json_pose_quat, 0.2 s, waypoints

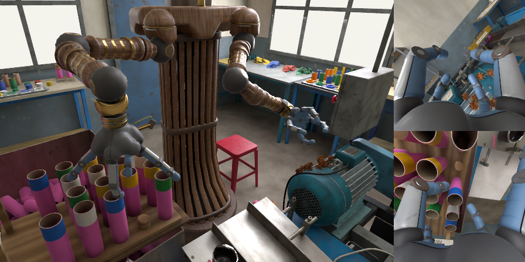R 710 -585 1138, 0 1 -100, 90 -44 -1, 69, tips 0 -45 179, 146 0 158, 0 44 179, -146 0 158. L 644 245 1085, 97 -26 0, -26 -97 0, 79, tips 0 50 179, 49 0 179, 0 -49 179, -49 0 179. Base. Camera 1321 -666 1598, -80 40 -45, 44 90 1
{"right": {"position": [0.710, -0.585, 1.138], "rotation": [0.004, -0.849, -0.528, 0.000], "gripper": 0.069, "thumb": [0.000, -0.045, 0.179], "index": [0.146, 0.000, 0.158], "middle": [0.000, 0.044, 0.179], "ring": [-0.146, 0.000, 0.158]}, "left": {"position": [0.644, 0.245, 1.085], "rotation": [0.091, 0.701, -0.092, 0.701], "gripper": 0.079, "thumb": [0.000, 0.050, 0.179], "index": [0.049, 0.000, 0.179], "middle": [0.000, -0.049, 0.179], "ring": [-0.049, 0.000, 0.179]}, "base": [0.000, 0.000, 0.000]}

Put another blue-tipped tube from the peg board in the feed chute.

{"right": {"position": [0.705, -0.621, 1.122], "rotation": [0.004, -0.852, -0.524, 0.000], "gripper": 0.068, "thumb": [0.000, -0.044, 0.179], "ring": [-0.145, 0.000, 0.158]}, "left": {"position": [0.644, 0.246, 1.085], "index": [0.050, 0.000, 0.179]}, "base": [0.001, 0.000, -0.001]}
